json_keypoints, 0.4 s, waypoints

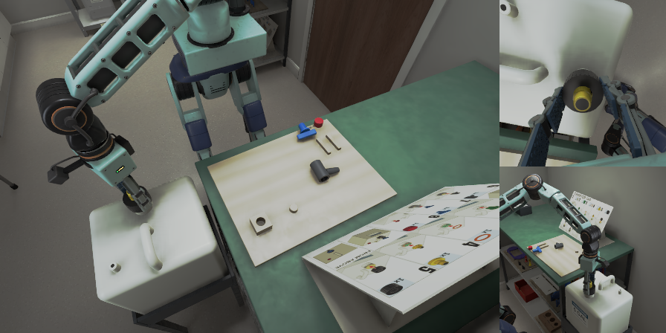R 440 -349 50, 0 0 -100, -87 -49 0, 57. Base. Camera 842 -202 597, -54 21 -81, 40 92 -3
{"arm": {"points": [439.8, -348.9, 169.8, 473.5, -330.4, 49.9, 406.9, -368.3, 49.8]}, "base": [0.0, 0.0, 0.000]}

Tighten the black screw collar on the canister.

{"arm": {"points": [439.8, -348.2, 168.6, 472.1, -358.3, 48.7, 408.0, -338.4, 48.5]}}
